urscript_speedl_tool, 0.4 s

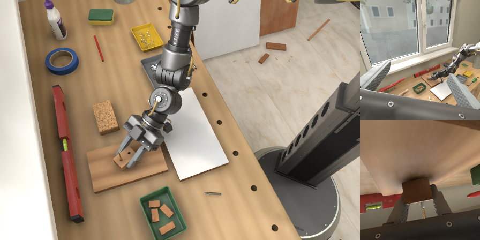R -133 789 326, -56 59 -58, 72 0 -69, 39. L 508 257 77, -97 7 22, 24 27 93, 110. Camera 1710, 3 86 50, 100 -3 0

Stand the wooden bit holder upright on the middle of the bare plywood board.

speedl(in_tool([0.002, 0.000, 0.002, 0.00, 0.00, 0.00]), a=5) # right
rq_move(190) # right
speedl(in_tool([0.000, 0.000, 0.000, 0.00, 0.00, 0.00]), a=5) # left
rq_move(0) # left
